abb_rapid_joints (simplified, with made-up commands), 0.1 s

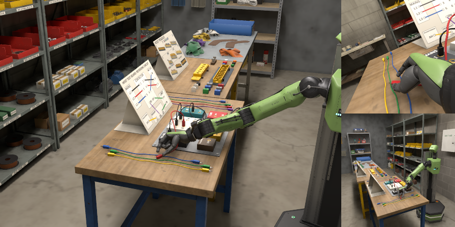R joints 18 53 77 -60 124, 568 -660 829, 78 -23 -58, -27 -96 2, 13, tips 15 27 125, 15 66 125, 7 44 74, -10 40 66. Torso joints 539. Base. Camera 1854 181 1676, -78 -48 -40, -53 85 1
MoveAbsJ [18.1,52.9,77.3,-60.0,123.9], v10, fine, tool0;
g_MoveTo 12.7;
Set_thumb [15.0,27.5,124.5];
Set_index [14.9,66.4,125.4];
Set_middle [6.7,44.0,74.4];
Set_ring [-9.8,40.5,65.9];
Set_torso [539.5];
Set_base [0.0,0.0,0.0];

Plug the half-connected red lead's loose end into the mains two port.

MoveAbsJ [18.7,52.4,76.0,-59.3,123.4], v60, fine, tool0;
g_MoveTo 13.1;
Set_thumb [14.8,27.4,124.6];
Set_index [14.7,66.6,125.4];
Set_middle [6.6,44.1,74.6];
Set_ring [-9.8,40.4,65.4];
